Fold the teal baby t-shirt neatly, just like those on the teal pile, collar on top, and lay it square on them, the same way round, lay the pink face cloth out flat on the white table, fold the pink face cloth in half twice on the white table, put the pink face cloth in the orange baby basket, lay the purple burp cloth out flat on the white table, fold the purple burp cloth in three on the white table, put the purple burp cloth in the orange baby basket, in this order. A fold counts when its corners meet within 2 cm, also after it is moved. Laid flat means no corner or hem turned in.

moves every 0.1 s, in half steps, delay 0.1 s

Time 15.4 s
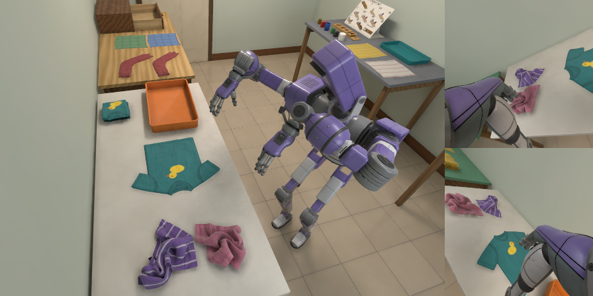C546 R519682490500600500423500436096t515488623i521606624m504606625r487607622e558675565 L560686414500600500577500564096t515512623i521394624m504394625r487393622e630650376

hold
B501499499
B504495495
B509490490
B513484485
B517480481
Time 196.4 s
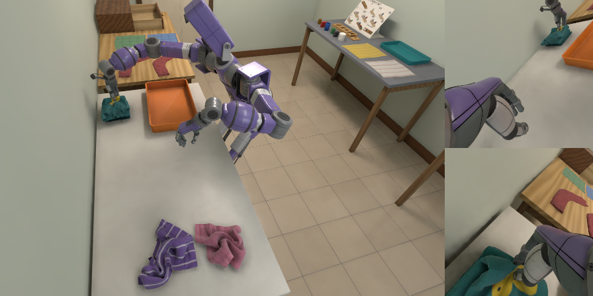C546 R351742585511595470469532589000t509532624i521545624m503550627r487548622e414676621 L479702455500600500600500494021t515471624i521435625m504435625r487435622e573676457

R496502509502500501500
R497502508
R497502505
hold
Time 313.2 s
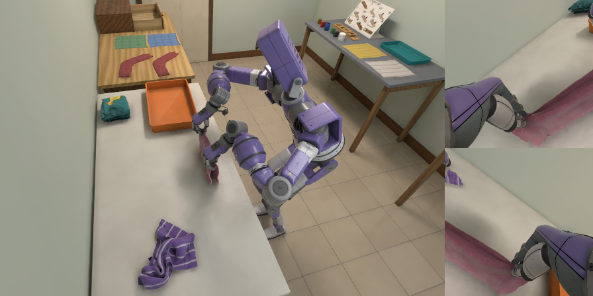C546 R491725494505600501404505472001t515536625i521551626m504552626r487547622e514685576 L506725443506600502596494529000t515462625i522448626m504450625r487453621e566697389

R476518494503500492500 L476518494503500492500
R470514490504500491500 L470516490504500491500
R466512490502500489500 L466512490502500489500
R464510489502500489500 L464510489502500489500
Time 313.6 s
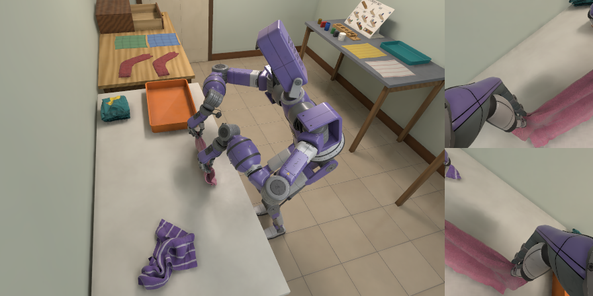C546 R486729493512599504405513472001t515536625i521551626m504552626r487547622e513687573 L501729442512599504595487528000t515462625i522448626m504450625r487453621e565699390

R463510490502500489500 L463508490502500489500
R462510489504500491500 L463508488504500491500
R462510489504500491500 L462510489504500491500
R464512489502500489500 L463514488502500489500
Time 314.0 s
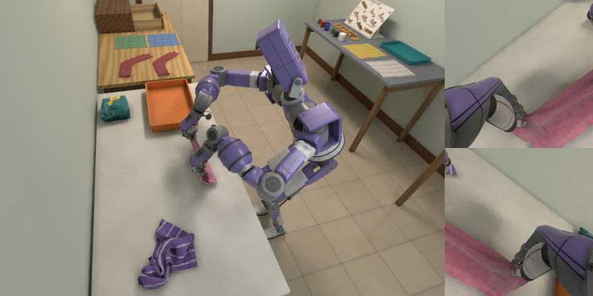C546 R478731490520598506406520472000t515536625i521551626m504552626r487547622e511688568 L493731440520598506594479528000t515462625i522448626m504450625r487453621e561698393

R466514490502500489500 L466514490502500489500
R466516490502500489500 L466516490504500491500
R468516491505500489500 L468516491504500491500
R468516491505502489500 L469518489503500488500
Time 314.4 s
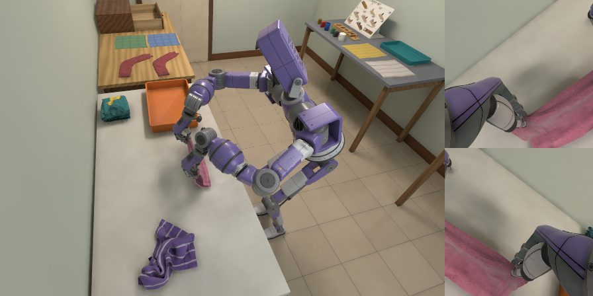C546 R471734488528596508408529473000t515536625i521551626m504552626r487547622e509688562 L486734438527596508592471527000t515462625i522448626m504450625r487453621e556698397

R468518491504500491500e493496467 L469518489502500489500
R468520491502500489500 L468520491502500489500
R469520492502500489500 L469520492504500491500
R469522492504500491500 L470520490504500491500
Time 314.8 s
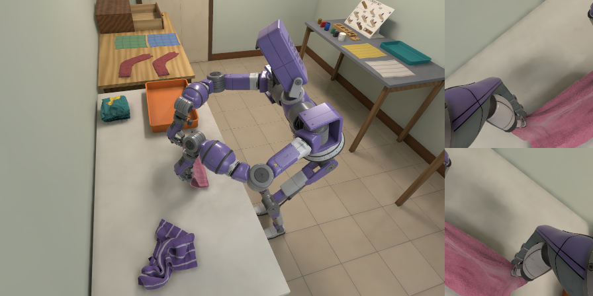C546 R465738486536593510411537474000t515536625i521551626m504552626r487547622e507688554 L480738436536593510589463527000t515462625i522448626m504450625r487453621e552697403

R469522492504500491500 L470520490502500489500
R470522490504500491500 L470522490501500491500
R472522491503500492500 L472522491503500492500
R472522491503500492500 L472522491503500492500
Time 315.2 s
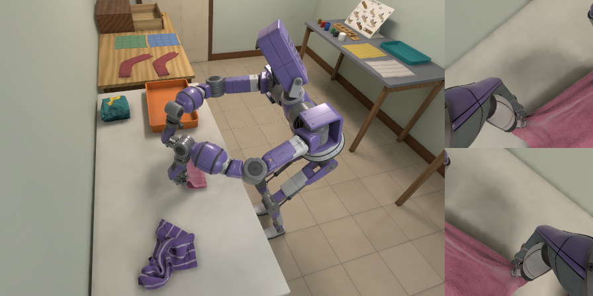C546 R459742485542590513414544475000t515536625i521551626m504552626r487547622e506689545 L474742434542590512586456526000t515462625i522448626m504450625r487453621e546696410

R471524493501500491500 L470524490504500491500
R471524493503500492500 L470524490501500491500
R474522493503502492500 L474522493501500491500
R478518493502502494500 L478520493502500494500
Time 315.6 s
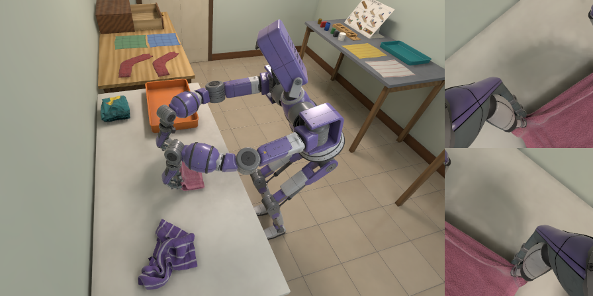C546 R453747483548587514417550475000t515536625i521551626m504552626r487547622e507689533 L468747432548586514583450525000t515462625i522448626m504450625r487453621e540693420

R483514496501500496500 L484516495501500496500
R488510500502500497500 L492510495499500497500
R496506499
R498502499502500501500 L499504497
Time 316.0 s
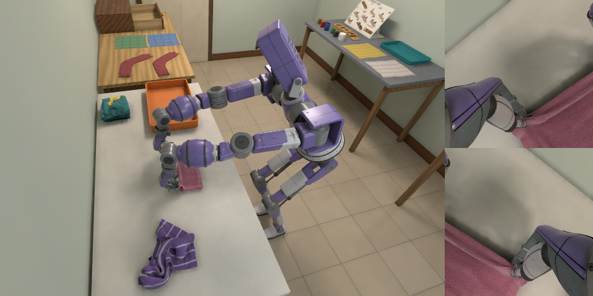C546 R451750482552584515419554476000t515536625i521551626m504552625r487547622e510688519 L466749432551585515581447524000t515462625i522448626m504450625r487453621e535687435

hold
hold
hold
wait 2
R502500501 L500500500e504504486 B501500500
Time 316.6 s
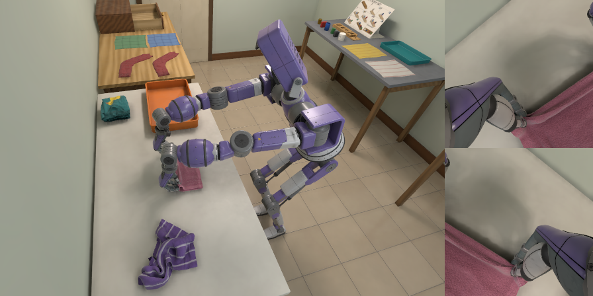C546 R451750482551585515419553476000t515536625i521551626m504552625r487547622e510687517 L466750431551585515581447524000t515462625i522448626m504450625r487453621e534686437

R505500503 L504500501e508518465 B503500500
R508502503 L507500500e514524457 B504500500
R509500504 L509500501e515522455 B505500500
R514500504 L515500503 B506500500
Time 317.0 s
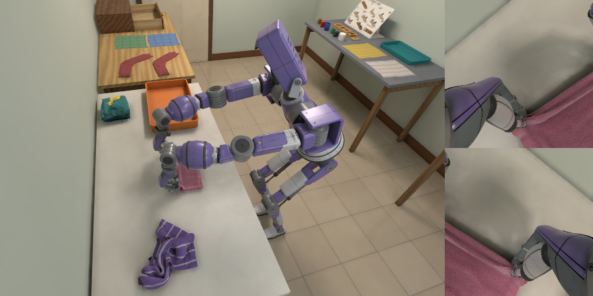C546 R450750482551585515418553476000t515536625i521551626m504552625r487547622e508689521 L465749431551585515581447524000t515462625i522448626m504450625r487453621e535689431

R516500505 L517500504 B507500500
R517502504 L517500504 B509499500
R518500505 L518502505 B510499500
R520500506 L521502504 B511500500
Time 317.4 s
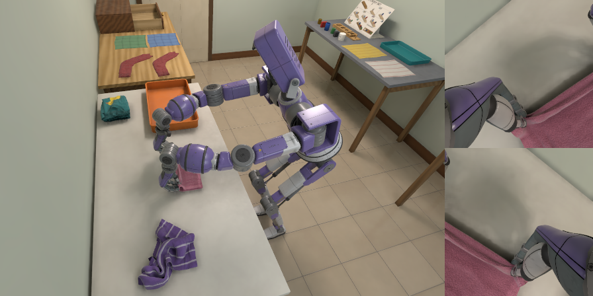C546 R451750482551585515418553476000t515536625i521551626m504552625r487547622e504691528 L466749431551585515581447524000t515462625i522448626m504450625r487453621e535693422

R522500507 L521500504 B511500500
R523500505 L524500504 B511500500
R522500507e499502531 L524500506 B512499500
R523500508e499498531 L524500506 B512499500
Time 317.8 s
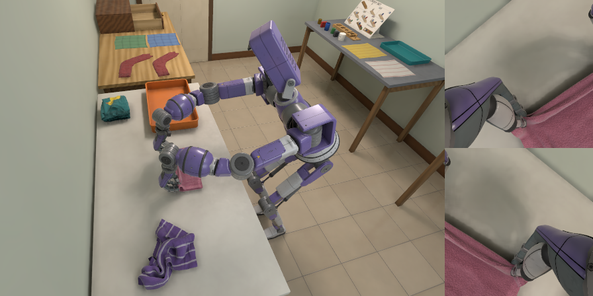C546 R451750482551585515418553476000t515536625i521551626m504552625r487547622e499692534 L466750431551585515581447524000t515462625i522448626m504450625r487453621e534696414

R524498506 L523500505 B512499500
R524500506 L526500505 B512500500
R524500506 L524500506 B513500500
R523500505 L523502505 B513500500
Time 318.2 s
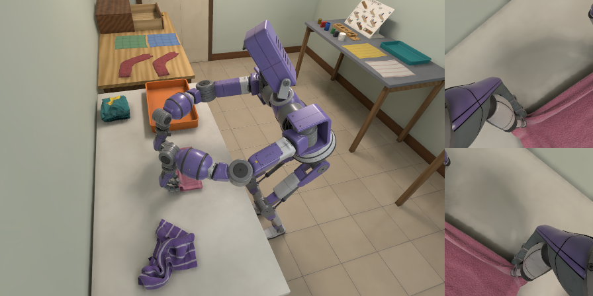C546 R451750482551585515418553476000t515536625i521551626m504552625r487547622e494692539 L466749431551585515581447524000t515462625i522448626m504450625r487453621e533699408

R522502507 L523500505 B512499500
R522500507 L523498505 B511499500
R520500506 L521500504 B510499500
R518500505 L518500505 B509500500
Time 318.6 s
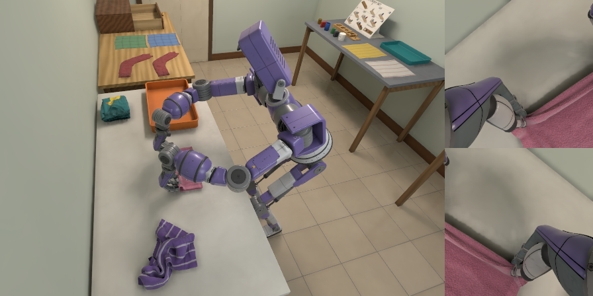C546 R451750482551585515419553476000t515536625i521551626m504552625r487547622e489694543 L466749431551585515581447524000t515462625i522448626m504450625r487453621e531701403

R517500504 L517500504 B509500500
R515498503 L515500503 B508500500
R512500503 L512500503 B506500500
R511500505 L511500502 B505500500
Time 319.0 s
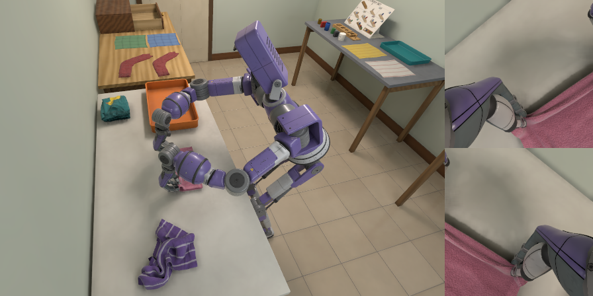C546 R451750482551585515418553476000t515536625i521551626m504552625r487547622e486694545 L466750431551585515581447524000t515462625i522448626m504450625r487453621e530702400

R509500504 L509500501 B504500500
R506500502 L504500501 B503500500
L502500501
hold
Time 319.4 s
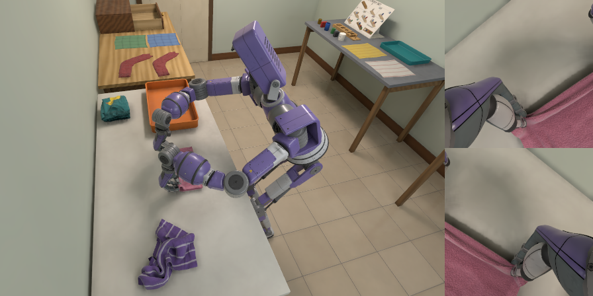C546 R451750482551585515419553476000t515536625i521551626m504552625r487547622e485694546 L466750431551585515581447524000t515462625i522448626m504450625r487453621e529702398

hold
hold
hold
R496502499 L496504499
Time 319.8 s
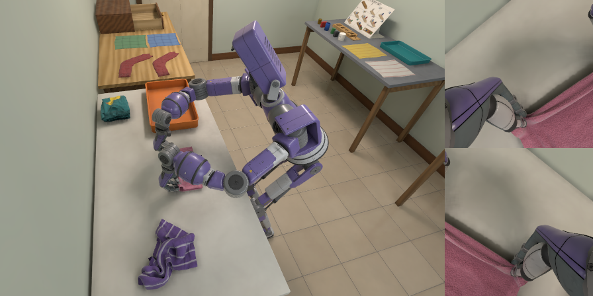C546 R451750482551585515419553476000t515536625i521551626m504552625r487547622e485694546 L466750431551585515581447524000t515462625i522448626m504450625r487453621e529702398

R494506498 L494506498
R492508497 L492506497
R492508497 L492508497
R489506498 L491508499
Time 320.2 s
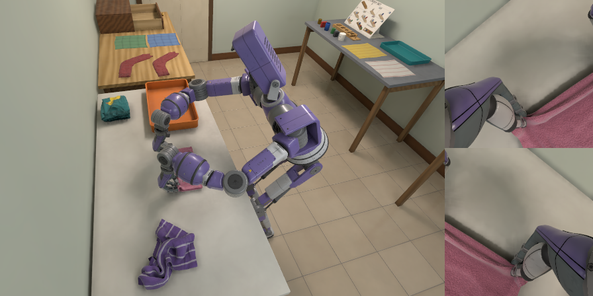C546 R450751482551585515419553476000t515536625i521551626m504552625r487547622e485695545 L464751431551585515581447524000t515462625i522449626m504450625r487453621e529703399

R491506499 L491508499
R494504498
hold
hold
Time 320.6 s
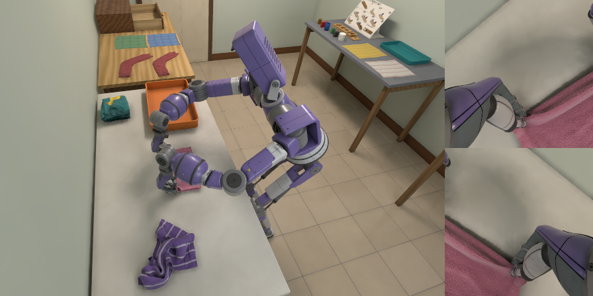C546 R448752481551585515419553476000t515536625i521551626m504552625r487547622e485695543 L463752431551585515581447524000t515462625i522449626m504450625r487453621e528703400

hold
R498500499499500502500t504535484i498481491m500491495r500502500 L500500500501500503500t504466484i497519491m501507496r500498500
R498498499497500505500t502519492i499495498m500500498r500507500 L498500499498500506500t502482492i499507496m500499498r500492501
R497498498498500506500t500500498i500508500m500510500r500514500 L497500498498500506500t500502498i499492499m500489500r499486501
R494500498498500506500t500493499i500509499m501512500r500515500 L494500498498500506500t500509499i499487499m499488500r500486500
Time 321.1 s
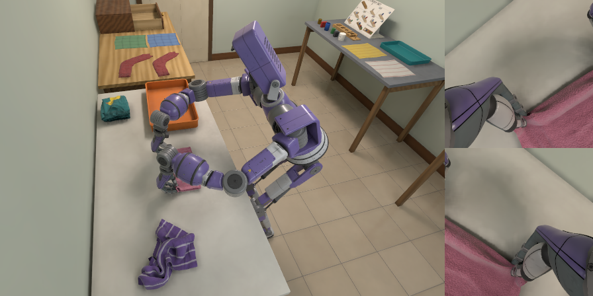C546 R448752481549586514417551476001t515536625i521553626m503553625r487551622e485695544 L463752431549586515583449525000t515461625i522447626m504448624r487449622e528703400

R492500497498498506500t500491499i500512498m501512500 L494500498498500506500t500512500i498487499m500487501r501490500
R494500498498500506500t500491500i500511499m500506500r500506500 L492500497498500506500i499491500m500493501r501494500
R492498497498500506500t500497500i500505500m500502500 L491500499498502506500t500503501i500498501m500497501
R489500498498500506500 L489500498498500506500
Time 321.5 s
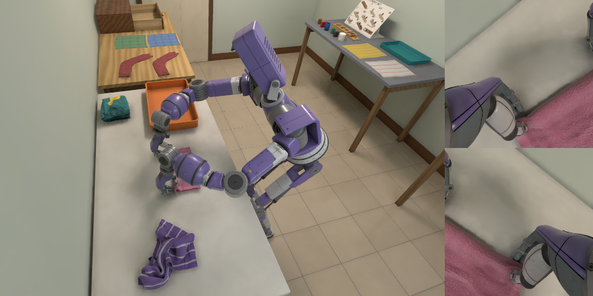C546 R446752481545588513415547475023t515528624i521566625m504566625r487564622e485695545 L461752430545588514585453525023t515472624i520434625m504434625r488436622e529703399

R488500497497500505500m500499500 L488500497498500506500t500499500m500501500
R486500496498500503500i500499500 L486500496499500504500
R483500496499500504500 L483500496499500504500
R482500495498500506500 L482500495498500506500
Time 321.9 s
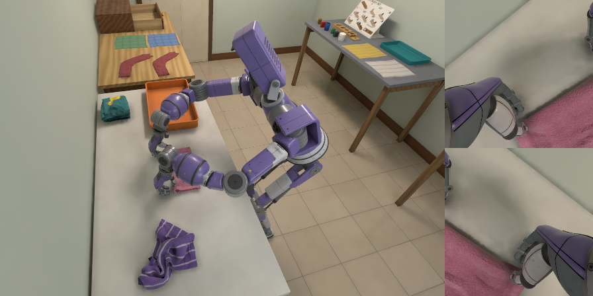C546 R443752480542590512414544474022t515528624i521565625m504565625r487565622e485695544 L458752429542590513586456525021t515471624i521435626m504435625r488435622e529703399

R484502495 L484500495
R484500495499500504500 L484500495498500503500
R484498495499500504500 L484498495498500503500
R486496496499500504500 L486498496499500504500
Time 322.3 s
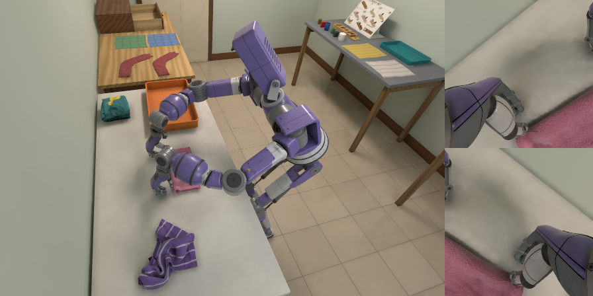C546 R440752479539591512413541474021t515528624i521565625m504565625r487565622e485695543 L455752428539591512588459526021t515471624i521435626m504435625r488435622e527703401

R488496497498500503500 L488494497499500504500
R486492496498500503500 L488492497
R486490496 L488490497498500503500
R489488495501500503500 L488490497
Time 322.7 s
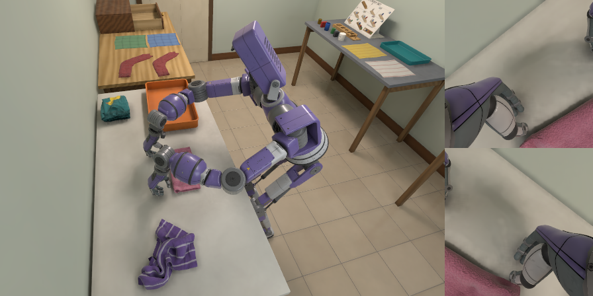C546 R437751478537592511412539474021t515528624i521565625m504565625r487565622e484695541 L452751427537592511588461526021t515471624i521435626m504435625r488435622e527702401

R495492497 L492492497
R497496501499500502500
R499500502 L500500500
hold
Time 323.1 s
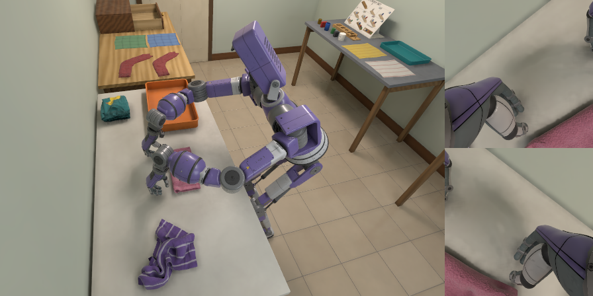C546 R436749478536593510411537473021t515528624i521565625m504565625r487565622e484694540 L451749427536593511589462526021t515471624i521435626m504435625r488435622e526701402

Rt500496500i500504500m500504500r500504500 Lt500502500i500498500m500497500r500497500
R501496498499496502500t500491500i500509500m500510500r500510500 L504496501501504503500t500508500i500492500m500492500r500491500
R503490499499490504500t500486500i500514500m500515500r500514500 L508490503499508504500t500513500i500487500m500487500r500490500
R503482502498484506500t500485500i500515500m500515500r500515500 L514482504497514508500t500516500i500484500m500485500r500489500
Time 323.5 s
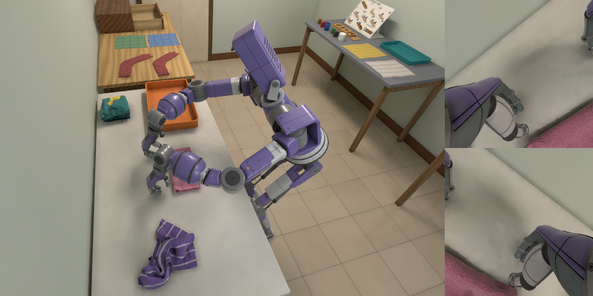C546 R436749478535593511411537472033t515523624i521571625m504571625r487572622e484694541 L451749427535593510590463524031t515476624i521430626m504430625r488429622e526701402

R505478503496480509500 L516478508498520511500m500489500r500488499
R507472504495476511500 L521474509500526512500
R509470504495472511500e501486532 L524470511500528512500
R509470504495470511500 L526470512500530512500r500499500
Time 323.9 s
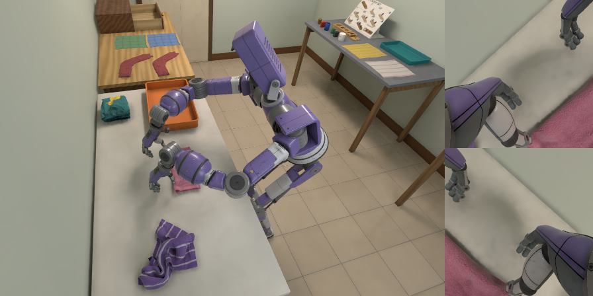C546 R437744478526596513415530457058t515510624i521583625m504584625r487584622e484693546 L454744429529596504595471511057t515489624i521417626m504417625r487416621e530701397

R512476503493470510500 L526474512500530512500
R511478502492470509500 L526478512501530510500e526494471
R511482505493470507500 L528482511501530510500e526494471
R511488505494470506500 L527488513502530508500
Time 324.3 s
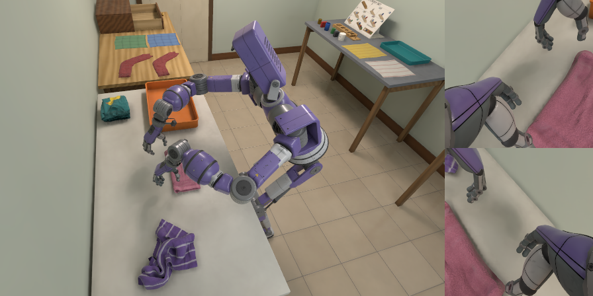C546 R438739479516598513424521438059t515510624i521584625m504584625r487584622e485691552 L459739431521598498597479490058t515490624i521417626m504417625r487416621e535701391

R512492503494470506500 L527492513503530509500
R513494502494470506500 L527494513503530509500
R516496501493468507500 L531496515503532509500
R516498501492470505500 L532498516505532508500
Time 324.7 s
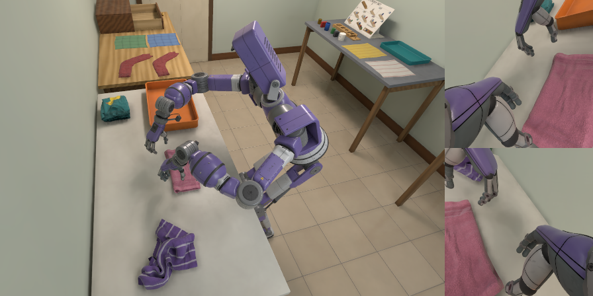C546 R441737479509599512439515422059t515510624i521584625m504584625r487584622e487692557 L465737433513599495594486468058t515490624i521417626m504417625r487416621e541701386

R517498499491470503500 L534498517505532508500
R518498498491468503500 L533498519505532508500
R520498494492468505500 L534498522505532508500
R522498493493468503500e503500509 L534498522506532506500
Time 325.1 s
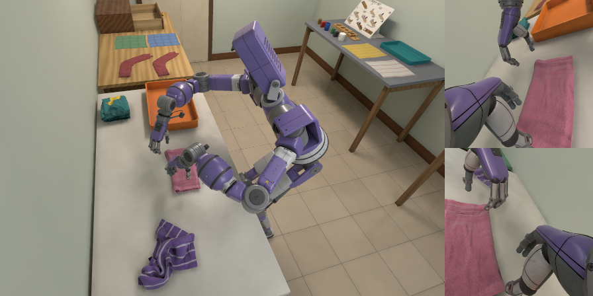C546 R444737479503600507458508410059t515510624i521584625m504584625r487584622e488693561 L472737437506600496584493447058t515490624i521417626m504417625r487416621e546703382

R522500493493468503500 L532498523504532505500
R520498491492468502500 L528498523504532505500
R519500489493468500500 L524500525505532503500
R519500486496468499500 L521500526503532502500
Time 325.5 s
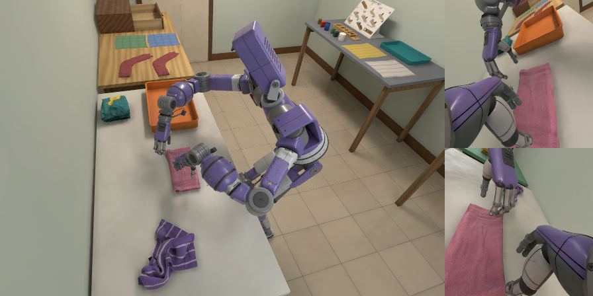C546 R449736477500600502480502402059t515510624i521584625m504584625r487584622e489694563 L478736442501600498570498429058t515490624i521417626m504417625r487416621e550704380

R518500483497470501500 L519500526503530502500
R519500479498470499500 L513500528502530501500
R517502473498470499500 L506502530501528498500
R519506460500470500500 L499506542501528498500e469500523
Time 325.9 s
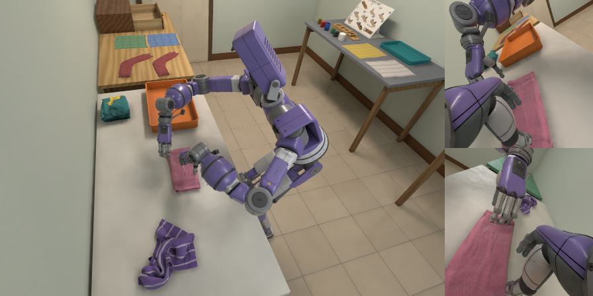C546 R453736473500600500502500400059t515510624i521584625m504584625r487584622e488696560 L481736448499600500553500415058t515490624i521417626m504417625r487416621e549705381

R521512449500472500500 L496512554500528500500
R523514443500476500500 L492514557500526500500
R522516445500480500500 L490514553500522500500
R516510453500484500500 L492510542500516500500
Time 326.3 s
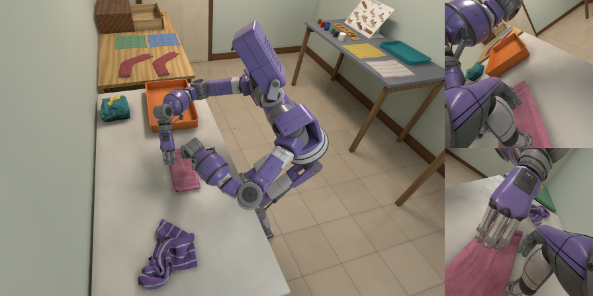C546 R457739463500600500521500402059t515510624i521584625m504584625r487584622e486697550 L480739459500600500535500406058t515490624i521417626m504417625r487416621e542706387

R513508465500488500500 L494508532500512500500
R506504483500494500500 L496504517
hold
hold
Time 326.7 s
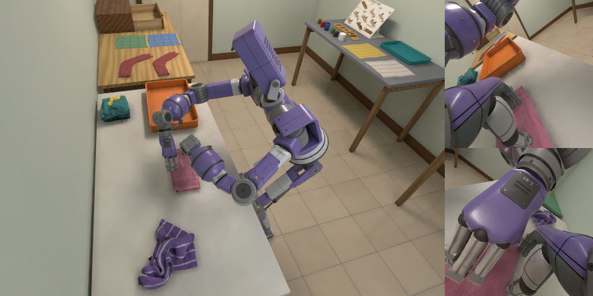C546 R459740457500600500528500404059t515510624i521584625m504584625r487584622e485698542 L479740464500600500528500404058t515490624i521417626m504417625r487416621e537707392

hold
R500504500 L500504500
R500510500 L500510500
R499518502 L498518499
R497524501e500504500 L498524499
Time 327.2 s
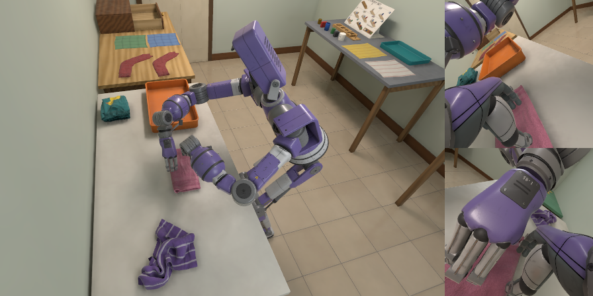C546 R459742457500600500528500404059t515510624i521584625m504584625r487584622e486699542 L479742464500600500528500404058t515490624i521417626m504417625r487416621e537707392

R497528501 L498530499
R497530501 L498534499
R500530500 L497530501
R500526500 L498526499
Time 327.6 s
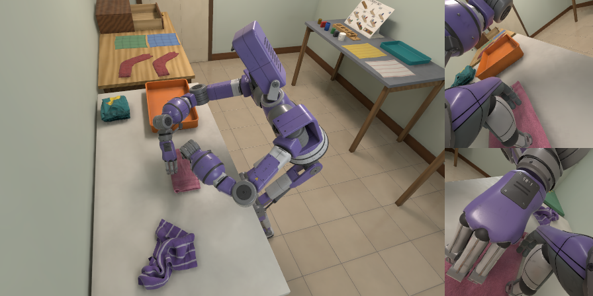C546 R459747457500600500528500404059t515510624i521584625m504584625r487584622e486701542 L479748464500600500528500404058t515490624i521417626m504417625r487416621e538710393

R500522500 L500520500
R498514499 L500514500
R500508500 L498508499
L498504499
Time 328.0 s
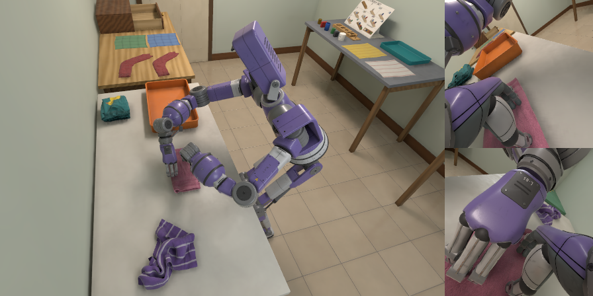C546 R458751457500600500528500404059t515510624i521584625m504584625r487584622e487703541 L478751464500600500528500404058t515490624i521417626m504417625r487416621e539712394

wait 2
L500500500
R500502500 L500504500
R500506500 L500506500
R500506500 L500508500
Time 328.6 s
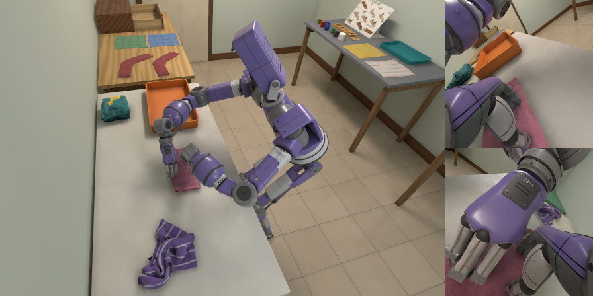C546 R458752457500600500528500404059t515510624i521584625m504584625r487584622e487703542 L478752464500600500528500404058t515490624i521417626m504417625r487416621e539712394

R500506500 L500508500
L500508500i500500499
R500504500
R500504500 L500506500m500499500
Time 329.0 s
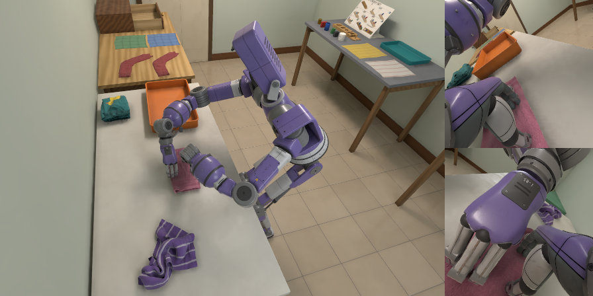C546 R459753457500600500528500404058t515510624i521584625m504584625r487584622e487703541 L478753464500600500528500404058t515490624i521417625m504417625r487416621e539713394

hold
Rm500500501
Ri500500501 Lt501499500
hold
Rt501501501 Li499500501
Rt501506501i500496500m500495500r500495500 Lt500495500i500506500m500505500r500505500
R500504500 L500506500
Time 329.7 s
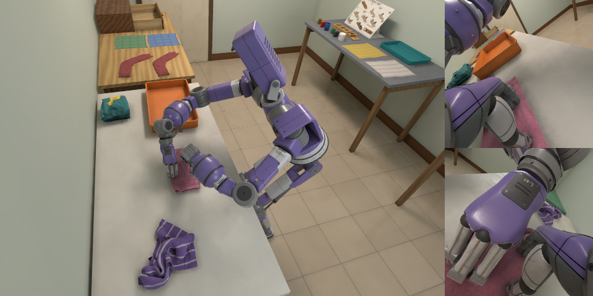C546 R459753457500600500528500404058t515510624i521583626m504583626r487584622e487704541 L478753464499600500528500404058t515490624i521417625m504417625r487416621e539713394

R499506502t500504500i500496500m500495500r500495500 Lt500495500i500505500r500505500
Rt500504500i500495500m500495500r500495500 L501508498t500495500i500505500m500505500r500505500
Ri500495500m500495500r500495500 Lm500505500r500505500
R498506499i500494500m500494500r500495500 Lt500495500i500505500r500505500
